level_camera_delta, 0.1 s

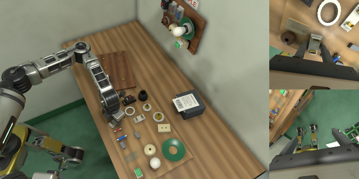R -220 602 46, 0 100 0, -9 0 -100, 110. L -107 903 440, 0 100 0, 72 0 -70, 46. Base. Camera 933, -1 82 57, 100 1 0

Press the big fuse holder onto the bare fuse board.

R500500500 L500506500500500500500
